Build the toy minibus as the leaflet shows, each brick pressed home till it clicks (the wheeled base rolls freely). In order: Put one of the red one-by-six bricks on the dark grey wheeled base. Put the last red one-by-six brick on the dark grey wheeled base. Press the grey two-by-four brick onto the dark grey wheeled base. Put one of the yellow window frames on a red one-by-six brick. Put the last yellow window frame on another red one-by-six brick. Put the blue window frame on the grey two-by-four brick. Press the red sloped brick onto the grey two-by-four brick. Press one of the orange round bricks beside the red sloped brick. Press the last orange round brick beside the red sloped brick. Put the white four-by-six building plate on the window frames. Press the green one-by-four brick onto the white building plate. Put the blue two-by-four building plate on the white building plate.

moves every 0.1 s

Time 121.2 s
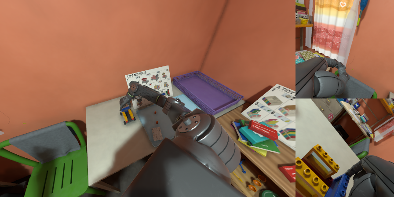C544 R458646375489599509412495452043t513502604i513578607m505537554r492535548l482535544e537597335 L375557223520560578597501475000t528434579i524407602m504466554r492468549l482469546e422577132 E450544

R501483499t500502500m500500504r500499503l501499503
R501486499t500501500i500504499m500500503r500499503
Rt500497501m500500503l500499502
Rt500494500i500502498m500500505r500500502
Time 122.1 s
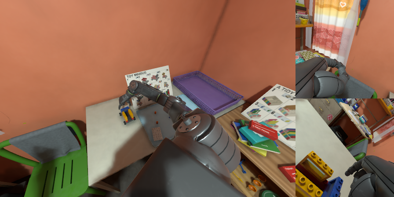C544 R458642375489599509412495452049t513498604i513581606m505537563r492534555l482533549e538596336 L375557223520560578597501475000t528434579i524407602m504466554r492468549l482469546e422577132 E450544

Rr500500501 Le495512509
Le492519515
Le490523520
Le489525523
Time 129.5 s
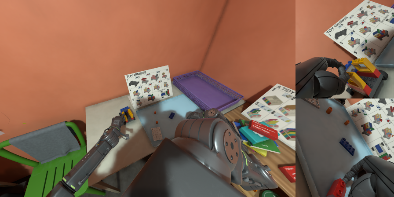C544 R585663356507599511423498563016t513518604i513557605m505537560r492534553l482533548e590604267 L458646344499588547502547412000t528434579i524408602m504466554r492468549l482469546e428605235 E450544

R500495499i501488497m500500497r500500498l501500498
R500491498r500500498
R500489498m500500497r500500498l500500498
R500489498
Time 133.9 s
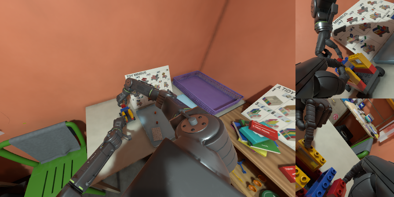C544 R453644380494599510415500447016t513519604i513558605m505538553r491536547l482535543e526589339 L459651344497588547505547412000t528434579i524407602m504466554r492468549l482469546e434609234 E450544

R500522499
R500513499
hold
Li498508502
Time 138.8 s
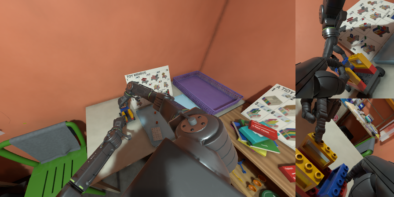C544 R454651380494600506415498448016t513519604i512557605m505538552r491536547l482535543e522592338 L459651345497588548505548412000t528434579i524408602m504466554r492468549l482469546e433609236 E450544

hold
hold
Li499510504
hold
hold
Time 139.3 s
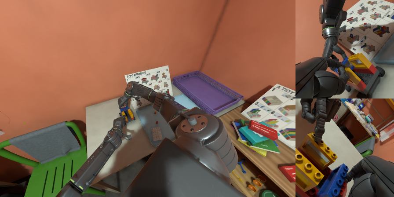C544 R454651380494600506415498448016t513519604i512557605m505538552r491536547l482535543e523592338 L459651345497588548505548412000t528434579i524408602m504466554r492468549l482469546e433609235 E450544

R500506498 Li499509503
R500509498 Li498510503
R500510498
R500512499
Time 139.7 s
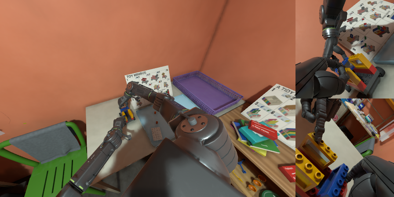C544 R454651380493600507415498448016t512519604i512556605m505538552r491536547l482535543e522592338 L459651345497588548505548412000t528434579i524408603m504466554r492468549l482469546e433609236 E450544

R500513499
R500514499
Li499510502
hold
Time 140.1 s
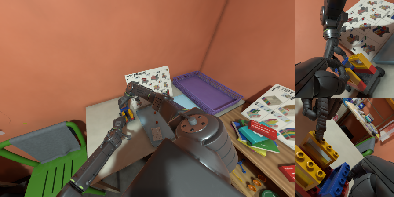C544 R454652380493600507415498448016t512519604i512556605m505538552r491536547l482535543e521592338 L459651345497588547505548412000t528434579i524408602m504466554r492468549l482469546e433609236 E450544

R500508498 Li499509502
R500505499
R500503499
R500502499
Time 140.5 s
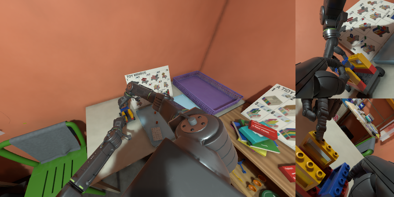C544 R454652380494600506415498448016t512519604i512557605m505538552r491536547l482535543e522592338 L459651345497588547505548412000t528434579i524408602m504466554r492468549l482469546e433609236 E450544

hold
Li499509503
hold
hold
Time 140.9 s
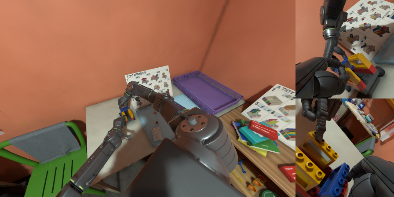C544 R454652379494600506415498448016t512519604i512557605m505538552r491536547l482535543e522592337 L459651345497588547505548412000t528434579i524408602m504466554r492468549l482469546e433609235 E450544

hold
hold
R500502498t501514497i502486496 Li499509502
R500501498t500499500i500499500
Ri500501500
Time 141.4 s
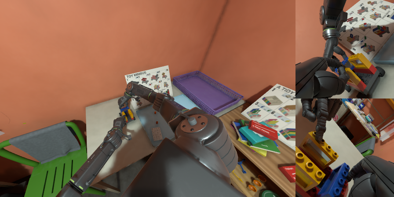C544 R454652379494600506415498448017t512518604i512557605m505538552r491536547l482535543e522592337 L459651345497588547505548412000t528434579i524408602m504466554r492468549l482469546e433609235 E450544

R501500499t500499500i500502500
R501499499t500499500i500502500 Li499509503
R501497499t500498500i500502500
R500495498t500496500i500506500m500499504r500500501l500499501 Li499510503
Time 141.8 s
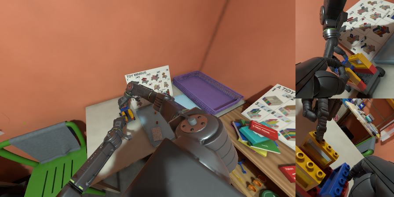C544 R454652379494600506415498448020t512516604i512560605m505538552r491536547l482535543e523592337 L459651344497588548505548412000t528434579i524408602m504466554r492468549l482469546e434609235 E450544

R499493498t500498500i500505500m500500505r500498505l501498503 Li499509503
Rm500500506l500498504
Rt501501500m500500505r500499503
R500498499m500500504r500500502 Li499508503
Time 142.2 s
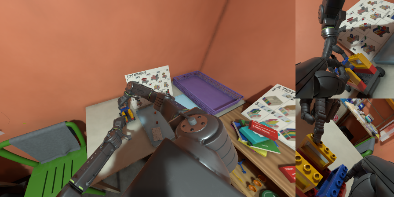C544 R454650379494600506415498448025t512514604i512565605m505537559r491534552l482533547e524592337 L459651344497588548505548412000t528434579i524408602m504466554r492468549l482469546e434609235 E450544

Rm500499504r500500502l500500501
Ri501499500r500499502l501500501
Rr500500502l501500501
Rr500500502l501500501 Li499508502
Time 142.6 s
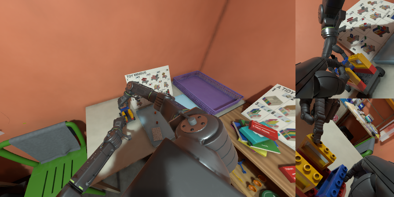C544 R454650379494600506415498448023t513514604i513564605m505536562r491533554l482533548e524592337 L459651344497588548505548412000t528434579i524408602m504466554r492468549l482469546e434609235 E450544

Rl500500501 Li499507502
Rt500503500i500497500l500500502
Rt500505500i500495500 Li499508502
Ri500495500
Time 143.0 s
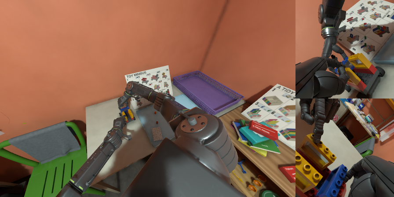C544 R454650379494600506415498448021t513515604i513563605m505536562r491534555l482533549e524592337 L459651344497588548505548412000t528434579i525408602m504466554r492468549l482469546e434609235 E450544

Rt500504500i500495500 Li498508502
Rt499500500i500499500
Rt500505499i500494499m500500499l500500499
Rt501509498i501490497m500500497r500500498l500500498
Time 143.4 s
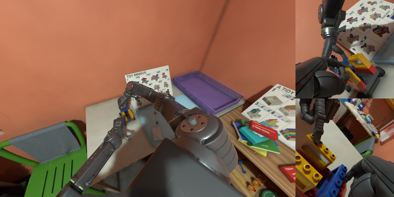C544 R454650379494600506415498448017t512518605i513560606m505536562r491534555l482533550e524592337 L459651344497588548505548412000t528434579i524408602m504466554r492468549l482469546e434609235 E450544

Rt501512497i501488497l501500498
Rm500500497r500500497l501500498
Rt501513497i501489497m500500497l501501498
Rr500500498 Li499508503
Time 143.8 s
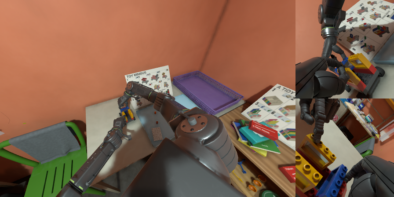C544 R454650379494600506415498448016t513519604i513558605m505536559r492534553l483533547e524592337 L459651344497588547505548412000t528434579i524408602m504466554r492468549l482469546e434609235 E450544

Ri502488497m500500497r500500498l500500498
hold
Rm500500497r500500498l500500498
hold
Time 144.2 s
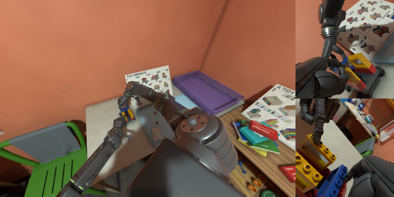C544 R454650379494600506415498448016t513519604i513558605m505536555r492533550l482533545e524592337 L459651344497588547505548412000t528434579i524407602m504466554r492468549l482469546e434609235 E450544

Rt501515496i502486496r500501498l500501498
R500501499t502523493i503478492m500501499 Li498509503
R500504498t502526491i503475490
R500505498i503474490m500501499r500501499l500501499
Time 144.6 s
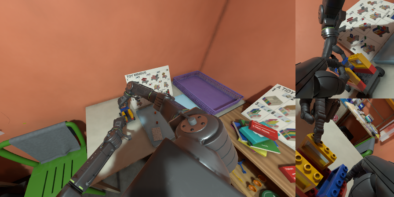C544 R454650379494600506415498448015t513520604i513558605m505537554r492534549l482534544e523592337 L459651344497588547505548412000t528434579i524408602m504466554r492468549l482469546e434609235 E450544

R500507498t503526491i504475491r500501499
R500508499
R501509499
R501511499r500501499
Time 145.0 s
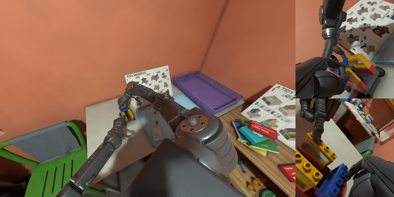C544 R454651380493600506415498448015t512520604i515558605m505537553r492535548l482535543e522592338 L459651345497588548505548412000t528434579i524408602m504466554r492468549l482469546e433609236 E450544

Li499508502
R500511499
hold
R500508499 Li498508502
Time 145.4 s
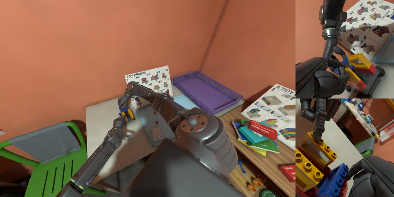C543 R453651380493600506415498448015t512520604i515558605m505537553r492536547l482535543e521592338 L459651345497588547505548412000t528434579i524408602m504466554r492468549l482469546e433609236 E450544

R501505499
R501504499
R501503498
hold
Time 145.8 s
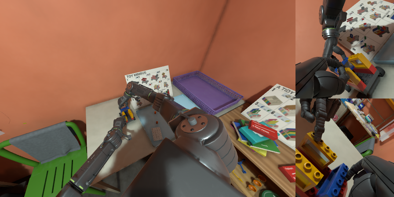C544 R454651380494600506415498448015t512520604i515558605m505537553r492536547l482535543e522592338 L459651345497588548505548412000t528434579i524408602m504466554r492468549l482469546e434609235 E450544

hold
hold
hold
hold
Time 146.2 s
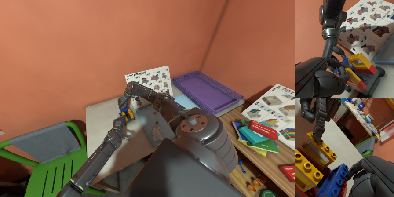C544 R454651379493600506415498448015t512520604i515558605m505537553r492536547l482535543e523592338 L459651345497588548505548412000t528434579i524408602m504466554r492468549l482469546e433609235 E450544

R500502499t503523493i502476492 Li499508503
R500500499t502520494i501479493
Rt502517496i501482495
Rt502516496i501484495
